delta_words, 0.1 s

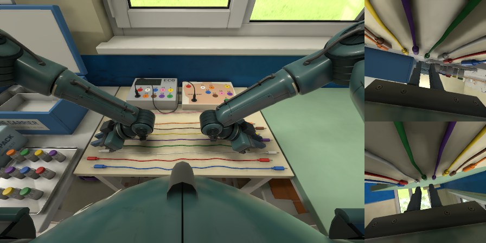R 267 392 251, 88 47 -1, 1 0 100, 21. L -297 392 259, -88 47 1, -1 0 -100, 21. Base. Head 0 49. Camera 431, 0 75 66, 100 0 0

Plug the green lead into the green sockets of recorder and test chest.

R right 1 down 10 away 2 L down 9 away 2 tipaway 0 B500500500 E500500
